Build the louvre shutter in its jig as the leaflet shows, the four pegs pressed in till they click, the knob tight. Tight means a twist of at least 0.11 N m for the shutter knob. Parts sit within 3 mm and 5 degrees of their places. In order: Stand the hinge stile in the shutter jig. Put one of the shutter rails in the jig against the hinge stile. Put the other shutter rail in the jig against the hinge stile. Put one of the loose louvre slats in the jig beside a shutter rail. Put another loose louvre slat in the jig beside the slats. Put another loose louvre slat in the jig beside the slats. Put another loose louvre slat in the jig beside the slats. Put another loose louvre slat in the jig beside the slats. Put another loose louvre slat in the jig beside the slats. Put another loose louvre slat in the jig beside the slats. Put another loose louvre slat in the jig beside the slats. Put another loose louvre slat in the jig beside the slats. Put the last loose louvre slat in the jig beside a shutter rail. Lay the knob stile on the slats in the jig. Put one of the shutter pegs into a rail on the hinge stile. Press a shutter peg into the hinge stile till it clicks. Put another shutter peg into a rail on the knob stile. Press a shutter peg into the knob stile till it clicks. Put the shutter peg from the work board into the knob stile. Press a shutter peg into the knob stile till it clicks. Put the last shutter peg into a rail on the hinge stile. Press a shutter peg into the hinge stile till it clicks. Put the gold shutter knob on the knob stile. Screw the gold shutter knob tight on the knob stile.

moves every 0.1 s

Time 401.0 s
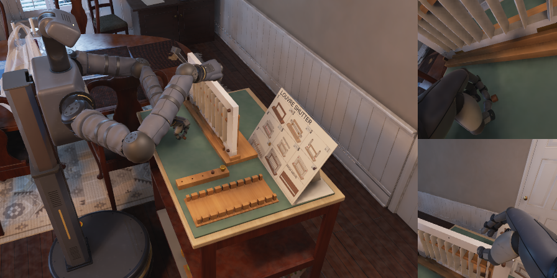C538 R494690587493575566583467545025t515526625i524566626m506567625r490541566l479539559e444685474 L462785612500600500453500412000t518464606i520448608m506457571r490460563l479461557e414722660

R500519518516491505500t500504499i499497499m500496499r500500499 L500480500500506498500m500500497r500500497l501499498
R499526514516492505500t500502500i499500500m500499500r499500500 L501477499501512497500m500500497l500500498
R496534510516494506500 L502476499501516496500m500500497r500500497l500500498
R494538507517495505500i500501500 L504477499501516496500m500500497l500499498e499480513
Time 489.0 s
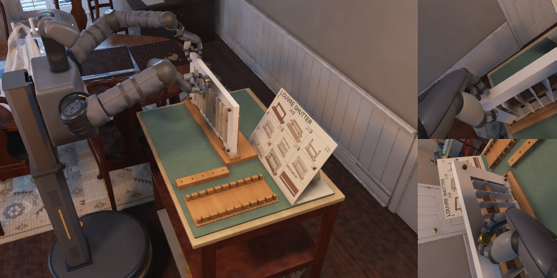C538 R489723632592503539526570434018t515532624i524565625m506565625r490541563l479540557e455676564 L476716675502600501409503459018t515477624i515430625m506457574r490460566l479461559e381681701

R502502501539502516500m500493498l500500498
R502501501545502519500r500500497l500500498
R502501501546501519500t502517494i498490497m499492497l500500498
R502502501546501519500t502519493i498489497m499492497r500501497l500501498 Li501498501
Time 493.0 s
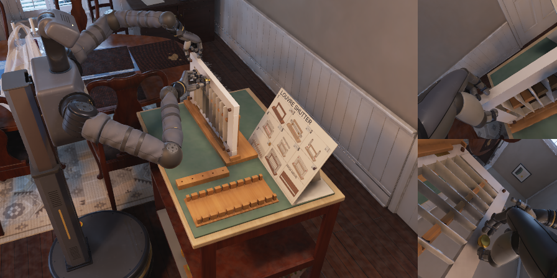C538 R489723632592503538462521590029t515524624i523569625m507569625r490540565l479540557e461729515 L476716675502600501409503459019t515477624i515430626m506457574r490460566l479461559e381681701

R502500501454498483500m500501500
R501500502454498483500
R501500502454498483500
R501500502453498483500
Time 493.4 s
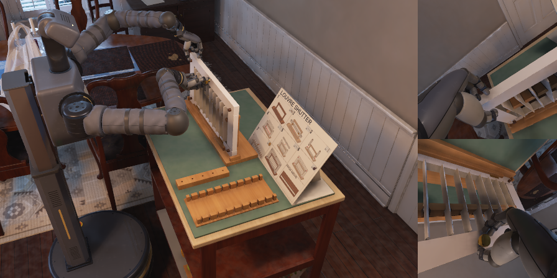C538 R489723632592503538476582552030t515524624i523569625m507570625r490540566l478540559e467700525 L476716675502600501409502459019t515477624i515430625m506457575r490460566l479461559e381681701

R501500502453498483500l501499501
R500500502454498482500
R500500502454498482500
R500501503454499482500
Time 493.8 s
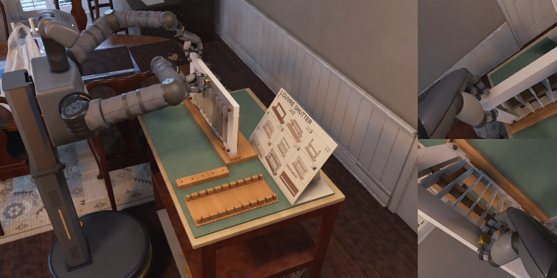C538 R489723632592503539503599486030t515524624i523569625m507570625r490540566l479539559e464682544 L476716675502600501409502459019t515477624i515430625m506457575r490460566l479461559e381681701

R500501503455499482500
R500502503455498482500
R501502503459498484500 Li500498501
R501502503475499491500
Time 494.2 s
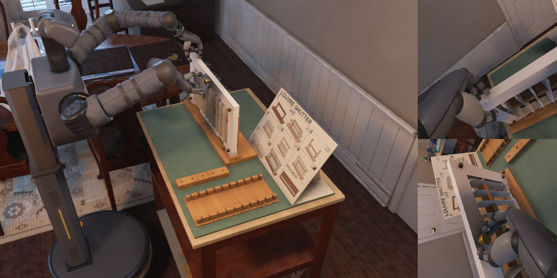C538 R489723632592503540527569433030t515524624i523569625m507570625r490540566l479539559e456675563 L476716675502600501409502459019t515477624i515430625m506457575r490460566l479461559e381681701

R501502502492500497500
R501502501
hold
R501501502
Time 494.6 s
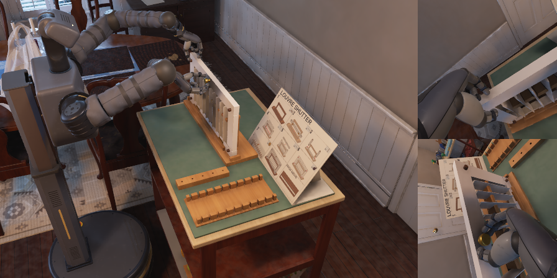C538 R489723632592503540527567431030t515524624i523569625m507570625r490540566l479539559e454675565 L476716675502600501409502459019t515477624i515430625m506457575r490460566l479461559e381681701

Rm500499500 Li500498501
Rt500504500i500496500m500495500
hold
Ri500496500m500495500
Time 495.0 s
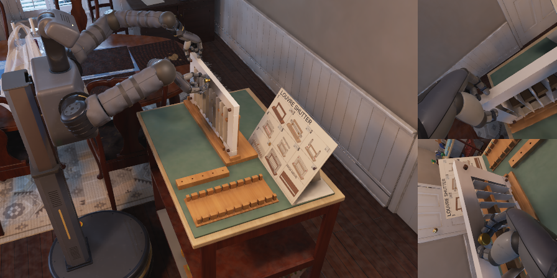C538 R489723632592503540527567431024t515528624i524567625m507566626r490540566l479539559e454675565 L476716675502600501409503459019t515477624i515430626m506457574r490460566l479461559e381681701

Rt500503500i500501500m500500499
Rt500503500
hold
Rt500503500
Rt500504499i500497500m500498500
Rt501510497i499494499m499494499r500500497l500500498
Rt501508498m499495499l501500497
R502501501512501505500t501510497i499495498m500495498r500500497
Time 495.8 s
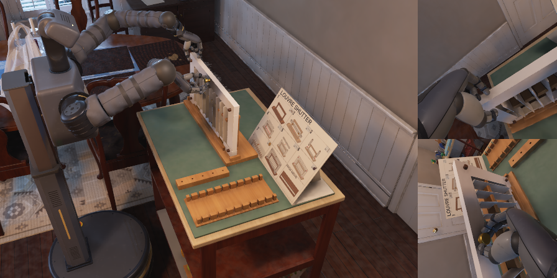C538 R489723633592503540527567431018t515532624i523566625m506565625r490540564l479539558e454675565 L476716675502600501409503459019t515477624i515430626m506457574r490460566l479461559e381681701

R502501501530502513500t501512496i499494498m500494498r500500497l501501497 Li500498500
R502502500542502518500t501513496i499493498r500500497
R502502500546501519500t501514495i499491498m500493497l500500498
R502502500546501519500t502517495i499491498m500492497r500500497l500500498e517521452
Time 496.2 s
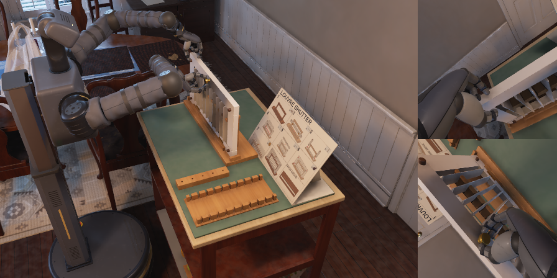C538 R489723632592503539506597477017t515532624i523566625m506565625r490540561l479540555e462681550 L475716675502600501409502459019t515477624i515430625m506457575r490460566l479461559e381681701

R502502501546502519500t502519493i499490497m500491496l500500498
R502502501546502519500t503521492r500501497l500501498
R501503501546501518500i498490497l500501498
R501503501546501518500i498490497 Li500499501
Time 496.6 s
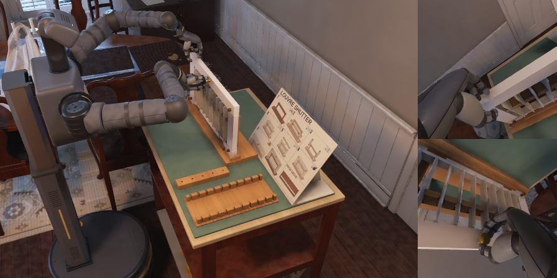C538 R489722632593504538482591536017t515533623i524565625m507564624r490540558l479540552e467694530 L476716675502600501409502459019t515477624i515429625m506457575r490460566l479461559e381681701

R501503502546501519500r500501499l500501499
R501503502546501518500
R501503502546501518500
R500502503545501518500m499491497r499501499
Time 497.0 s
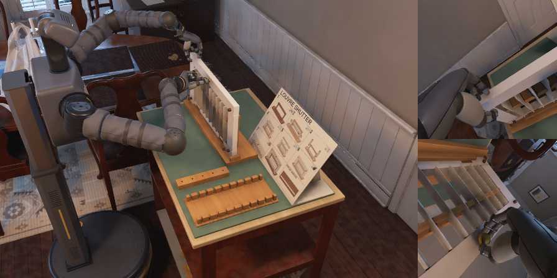C538 R489723632592504538463531587017t515532623i524565625m507564624r490541557l478541551e464719516 L476716675502600501409502459019t515477624i515429625m506457574r490460566l479461559e381681701

R500502504545501517500
R499502504545501517500
R499501504544501517500 Li501499501
R499501504542502516500
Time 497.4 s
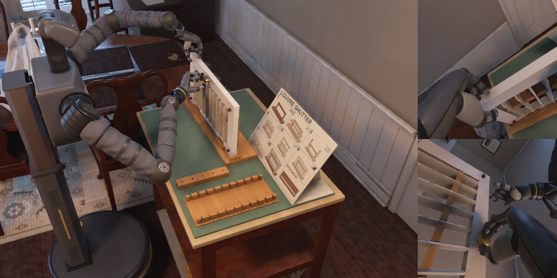C538 R489723632592505539466461586017t515531624i523564625m506562624r490542556l478542551e446754517 L476716675502600501409502459019t515477624i515430625m506457574r490460566l479461559e381681701

R499501503539502515500e417572553
R499501503536502514500e415552561
R500502503524502509500e438528548
hold
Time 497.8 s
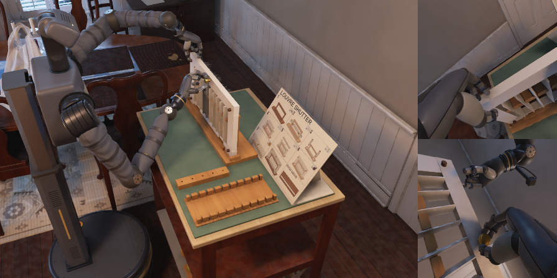C538 R489723632592505539480420557016t514531624i523564625m506563624r490542556l478542551e415776537 L476716675502600501409502459019t515477624i515430626m506457574r490460566l479461559e381681701

Li500499500
R501501503501500500500
hold
hold
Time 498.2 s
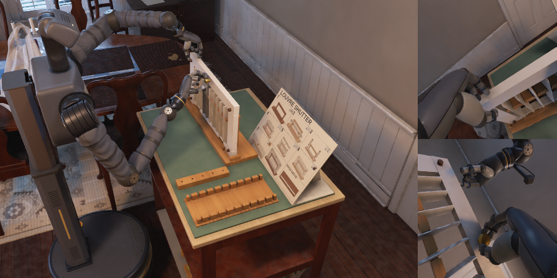C538 R489723632592505539481419555016t514532623i523564625m506563624r490542556l478542551e413777539 L476716675502600501409502459019t515477624i515430625m506457574r490460566l479461559e381681701

Rt503519494i499493498m500494498r500501500
Rt501508498i500497499m500497499
Rt500499500i500501500m500501500r500499500
Rt500498500i500502500m500502500r500499500
Rt500498500i500503500m500503500
Rt500498500i500503500m500503500
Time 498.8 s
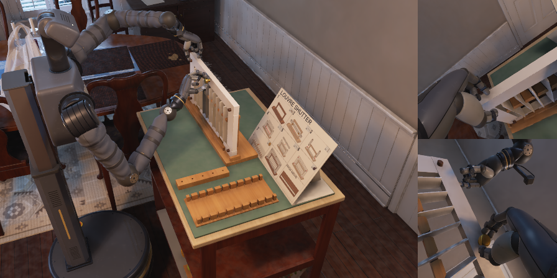C538 R489723632592504539480419555022t514528624i524566625m506565625r490542556l478542551e412777540 L476716675502600501409502459019t515477624i515430625m506457575r490460566l479461559e381681701

Ri500501500
hold
R502501501499500500500t501499500
R501500501488500495500t501500500e533489474
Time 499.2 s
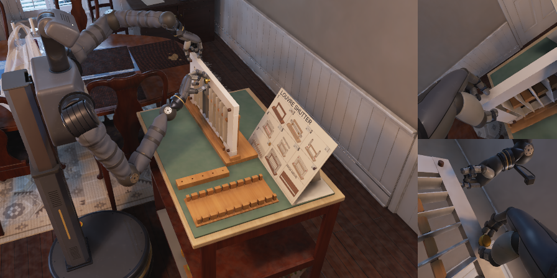C538 R489723633592505539480420557025t514526624i524567625m506567625r490542556l478542551e413777539 L475716675502600501409502459018t515477624i515430625m506457575r490460566l479461559e381681701

R501500501475499490500e564471451
R502500500467498487500
R503501500462498485500e578432452
R502501501458498483500t499502499e568422466 Li500498501
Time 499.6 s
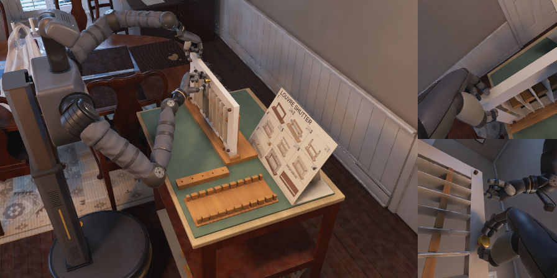C538 R489723632592503538465464587026t515526624i524567625m506567625r490542556l478542551e443757519 L476716675502600501409503459018t515477624i515430625m506457575r490460566l479461559e381681701

R501501501456498483500t499502499
R501501500455498483500
R502501500454498483500t499502499
R502501501454498483500t500501500
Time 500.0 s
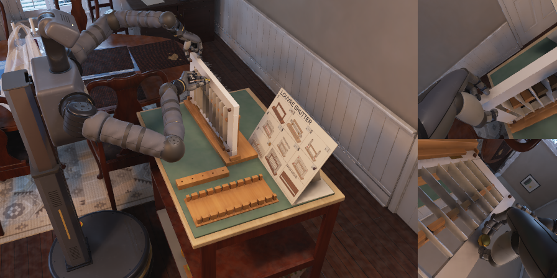C538 R489723632593502538464536586024t514527623i524567625m506567625r490542556l478542551e463722515 L476716675502600501409503459019t515477624i515430626m506457575r490460566l479461559e381681701

R501500502454498483500t501498500i500501500m500501500r500499502l500499502 Li500498500
R501500503454498483500t501497501m500502500r500501504l500499503
R501500503453498483500i500502500r500499505
R501500502453498483500l501498503
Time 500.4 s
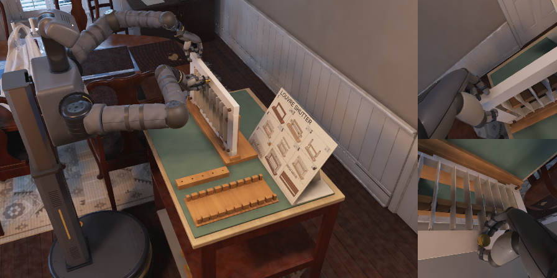C538 R489723632592502539481590540029t515525624i524568625m506569625r490541561l478540554e467695529 L476716675502600501409502459019t515477624i515430625m506457575r490460566l479461559e381681701

R501500502454498483500i500501501m500501501r500500502l501498503
R501500502454499482500r500500502l501499503
R500501502454499482500r500500502
R500501503455498482500r500500502l500500502 Li500499501
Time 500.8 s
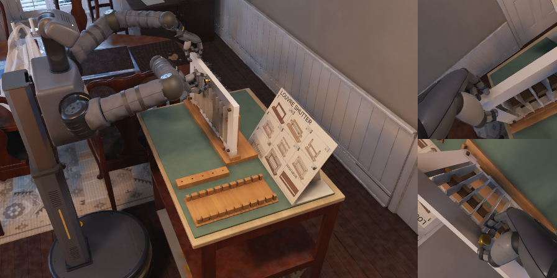C538 R489723632592503539509596473030t515524624i524569626m506570626r490541563l479539557e462680548 L476716675502600501409502459019t515477624i515430625m506457575r490460566l479461559e381681701

R500501503455498482500r500500502
R500502503457499483500r500500502l500500502
R500502503472500489500
R501502503489500496500
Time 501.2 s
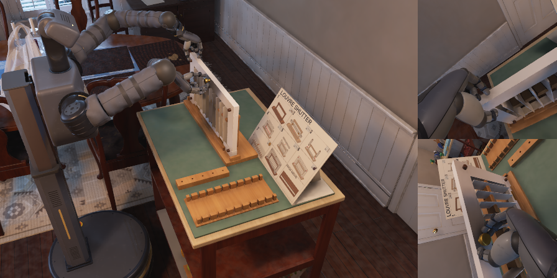C538 R489723632592503539527567431030t515524624i524569626m506570626r490541565l478539559e455675565 L476716675502600501409502460018t515477624i515430625m506457574r490460566l479461559e381681701

hold
Li499498501
hold
Li500498501
hold
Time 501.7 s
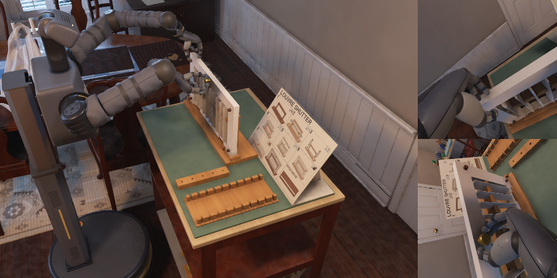C538 R489723632592503539527567431030t515524624i524569626m506570626r490541566l478539559e454675566 L476716675502600501409503459019t515477624i515430626m506457574r490460566l479461559e381681701

Rt500504501i500494500m500494500
hold
Rt500504500i500493499m500494499
Rt500506499i500499499m500499499
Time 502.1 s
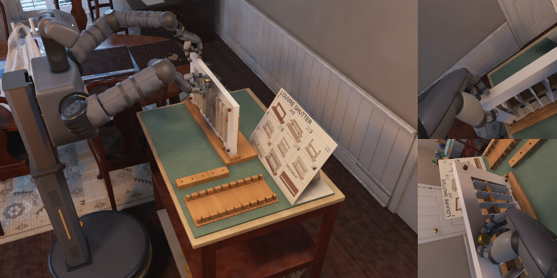C538 R489723632592503539527567431020t515529624i524565626m506565625r490541566l478539559e454675565 L476716675502600501409503459019t515477624i515430626m506457574r490460566l479461559e381681701

Ri499495499m500497499
Rt501513496i499491497m500493497r500500498l501501498
Rt502521493i498486496m500488496r500500497
Rt503522492i498486495m500488495l501500497
R501501501509500504500t502519493i498487496m500490496r500500497l501500498
R501500501527501511500t501514495i498490497m500492497r500500497l500500498
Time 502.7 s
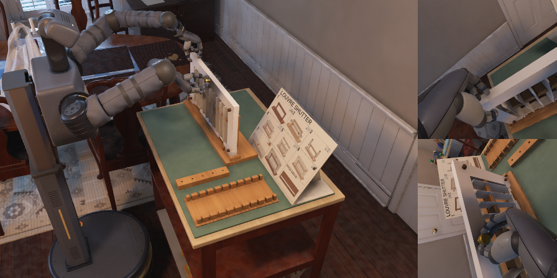C538 R489723632592503539527568432017t515532624i524564625m506563625r490541563l479539557e455675564 L476716675502600501409503459019t515477624i515430626m506457574r490460566l479461559e381681701

R501501501540501517500l500500498 Li500498500
R502501501545502519500t502514496r500500497l500500498
R501501501546502519500t502517495i498489497m499491497l500501498e517519453
R501501501546501518500t503520493i498488496m499490496r500501497l500501498
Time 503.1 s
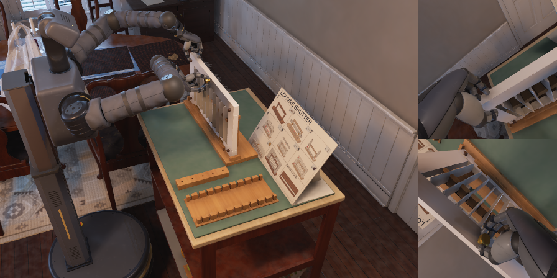C538 R489723632592504538500600491017t515531624i524563625m506563625r490541559l479540554e463682546 L476716675502600501409502459019t515477624i515430625m506457575r490460566l479461559e381681701

R501501501546501518500t503523492i498487496m499490496l500501498
R502501501545502518500t502517495i498490497m500493497r500501498l500501498
R502501501545502518500t502518494r500501498
R501501501546501518500t502520493i497488496m500492496l500501499
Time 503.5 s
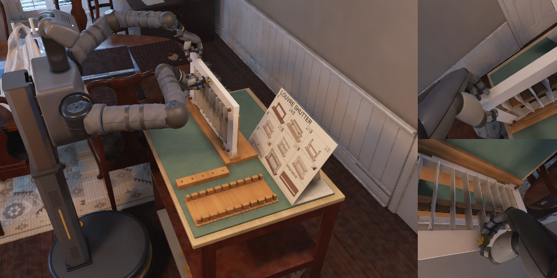C538 R489723632593504538474579555017t515531624i525563625m506562625r490542557l478541551e467698527 L476716675502600501409502459019t515477624i515429625m506457575r490460566l479461559e381681701

R501501501546501518500t503522492m500491496r499501499
R501502502546501518500
R501502502545502518500 Li500499501
R500501502545502518500i498487496r500501500
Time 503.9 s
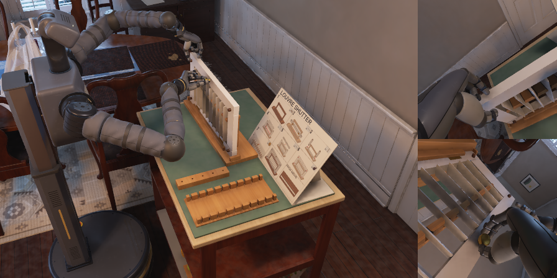C538 R489723632592505538462517591016t514531624i524563625m506562625r489543556l478542551e462725515 L476716675502600501409502459019t515477624i515430625m506457575r490460566l479461559e381681701

R500501503544501517500
R500501503544501516500
R500501503543502516500t507520493i497490496m500493497
R500501503540503516500t509519494i497491497m500494498
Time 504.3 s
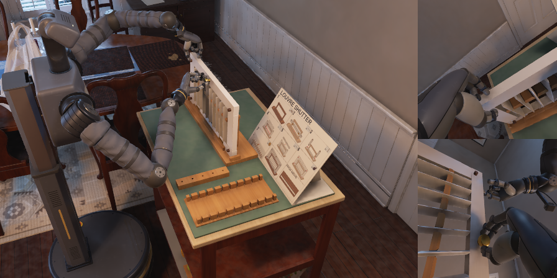C538 R489722632592505540468450580014t510531623i524561625m506560624r490543556l478542551e440761520 L476716675502600501409502459019t515477624i515430625m506457574r490460566l479461559e381681701

R500502503537503515500t510518495m500496499e412558562
R501505503527502511500t512517495m500498499e431534552 Li501498501
R501506503512501505500m500501500
R501505504503501502500t513514496i499491497
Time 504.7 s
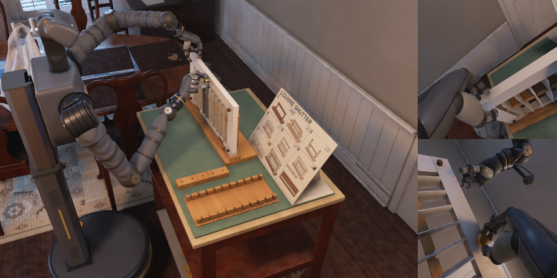C538 R489722631592504539480419556013t509533623i524563626m506559624r490543556l478542551e414776538 L475716675502600501409502459019t515477624i515430626m506457574r490460566l479461559e381681701

Rt513513496m500499500
Rt514512497i498489497
Ri497488496
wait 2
Ri498489496
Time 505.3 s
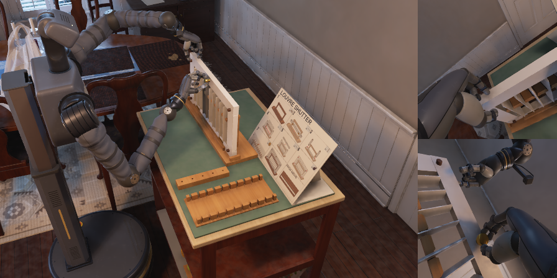C538 R489723631592504539480419556015t511532623i524564626m506560624r490543556l478542551e413777538 L475716675502600501409503459019t515477624i515429626m506457574r490460566l479461559e381681701

Rt509508498i498492498m500499500
Rt503502500i500498500 Li500499500
Rt500499500i500501500m500501500
Rt500498500i500502500m500502500
Rt501497500i500503500m500504500
Rt501496500i500504500m500505500
Rt503492500i500505499m500509500r500500503l500500503 Li500499501
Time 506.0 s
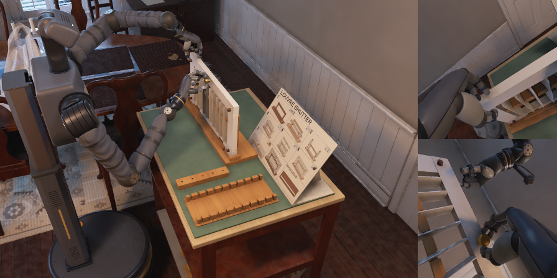C538 R489723632592504539481419555022t510529624i524568626m506564625r490543556l478542551e413777539 L476716675502600501409502459019t515477624i515430625m506457574r490460566l479461559e381681701

Rt504493500m500509500r500498506l501498505
Rt503496501m500505501r500496505l501497505 Li500499501
Rt502499501r500498505l501498504
R501501501r500501503l500500503
